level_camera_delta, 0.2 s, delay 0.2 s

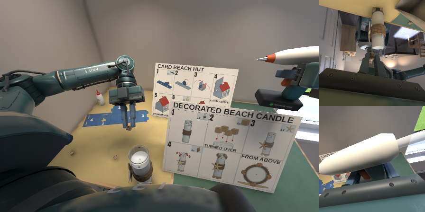R 363 173 307, 17 44 88, 98 0 -19, 55. L -99 330 263, 11 56 -82, 98 -19 1, 15. Base. Camera 566, 0 69 73, 100 0 0

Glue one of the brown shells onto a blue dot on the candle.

R500499500500500500497 L488506497495496506498
